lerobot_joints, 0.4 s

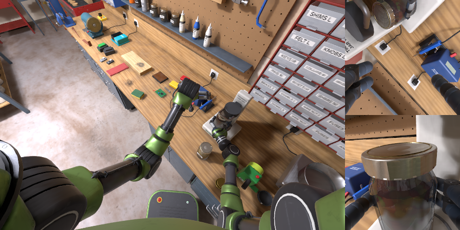R joints 14 -9 84 98 -41 -11, 607 -276 136, 96 -23 -14, -23 -97 0, 69, tips 0 -41 145, 12 45 146, -12 45 146. L joints -30 25 98 -16 -97 -60, 631 -117 308, 43 -62 -65, 25 78 -58, 81, tips 0 49 145, 12 -49 146, -12 -48 147. Torso joints 826. Camera 106 3 919, 55 4 -84, 8 -100 0
{"right_j1.pos": 13.7, "right_j2.pos": -8.9, "right_j3.pos": 84.0, "right_j4.pos": 98.3, "right_j5.pos": -40.7, "right_j6.pos": -10.9, "right_grip.pos": 54, "right_thumb_x.pos": 0.0, "right_thumb_y.pos": -41.1, "right_thumb_z.pos": 144.7, "right_index_x.pos": 11.5, "right_index_y.pos": 44.5, "right_index_z.pos": 146.2, "right_middle_x.pos": -11.5, "right_middle_y.pos": 44.6, "right_middle_z.pos": 146.3, "left_j1.pos": -30.2, "left_j2.pos": 24.8, "left_j3.pos": 97.7, "left_j4.pos": -15.6, "left_j5.pos": -96.6, "left_j6.pos": -59.7, "left_grip.pos": 64, "left_thumb_x.pos": 0.0, "left_thumb_y.pos": 49.5, "left_thumb_z.pos": 145.5, "left_index_x.pos": 11.5, "left_index_y.pos": -48.6, "left_index_z.pos": 146.4, "left_middle_x.pos": -11.5, "left_middle_y.pos": -48.2, "left_middle_z.pos": 146.8, "t1.pos": 826.1}

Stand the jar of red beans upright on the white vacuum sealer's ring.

{"right_j1.pos": 17.2, "right_j2.pos": -7.9, "right_j3.pos": 79.6, "right_j4.pos": 101.7, "right_j5.pos": -42.1, "right_j6.pos": -15.8, "right_grip.pos": 43, "right_thumb_x.pos": 0.0, "right_thumb_y.pos": -7.5, "right_thumb_z.pos": 135.2, "right_index_x.pos": 11.5, "right_index_y.pos": 15.2, "right_index_z.pos": 141.4, "right_middle_x.pos": -11.5, "right_middle_y.pos": 15.3, "right_middle_z.pos": 141.5, "left_j1.pos": -36.1, "left_j2.pos": 19.0, "left_j3.pos": 103.1, "left_j4.pos": -9.7, "left_j5.pos": -97.5, "left_j6.pos": -34.4, "left_grip.pos": 64, "left_thumb_x.pos": 0.0, "left_thumb_y.pos": 50.2, "left_thumb_z.pos": 145.0, "left_index_x.pos": 11.5, "left_index_y.pos": -48.2, "left_index_z.pos": 146.4, "left_middle_x.pos": -11.5, "left_middle_y.pos": -47.9, "left_middle_z.pos": 146.9, "t1.pos": 826.3}
